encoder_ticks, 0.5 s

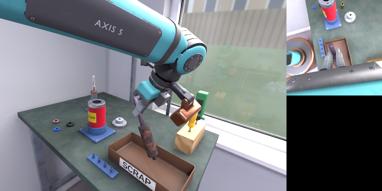R joints -8 2 100 29 87 71, 624 186 971, -19 46 -87, 92 39 0, 11. Camera 415 -178 1168, 49 81 -32, 87 -49 9
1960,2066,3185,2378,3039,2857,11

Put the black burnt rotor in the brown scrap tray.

1913,2063,3239,2159,2912,2918,0
